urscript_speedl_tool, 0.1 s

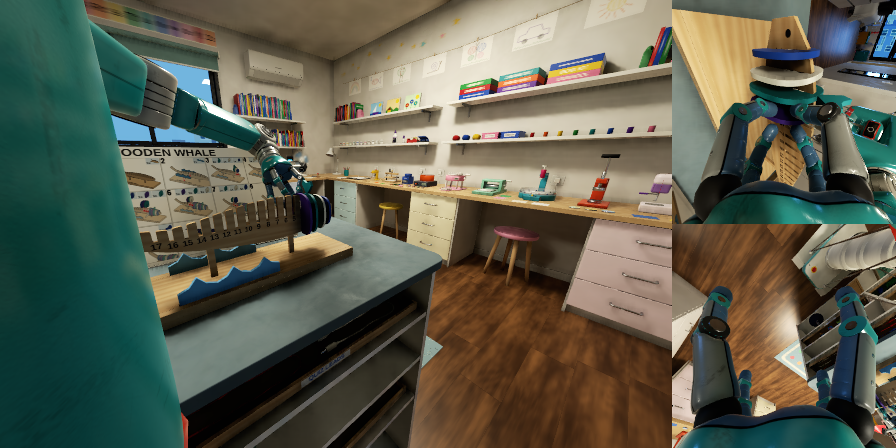R 353 -91 -64, 0 100 0, -62 0 78, 126, tips 0 -73 123, 72 0 123, 0 72 123, -72 0 123. L -108 105 541, 49 66 -57, 84 -53 11, 24, tips 0 18 123, 19 0 123, 0 -19 123, -19 0 123. Base. Head 52 17. Camera 1088, 0 30 95, 100 0 0

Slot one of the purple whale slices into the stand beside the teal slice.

speedl(in_tool([0.000, 0.000, 0.000, 0.00, 0.00, 0.00]), a=5) # right
rq_move(0) # right
set_thumb([0.000, 0.000, 0.000]) # right
set_index([0.000, 0.000, 0.000]) # right
set_middle([0.000, 0.000, 0.000]) # right
set_ring([0.000, 0.000, 0.000]) # right
speedl(in_tool([0.000, -0.002, -0.018, 0.00, 0.00, 0.00]), a=5) # left
rq_move(202) # left
set_thumb([0.000, 0.000, 0.000]) # left
set_index([0.000, 0.000, 0.000]) # left
set_middle([0.000, 0.000, 0.000]) # left
set_ring([0.000, 0.000, 0.000]) # left
set_base([0.000, 0.000, 0.00])
set_head([0.00, 0.00])
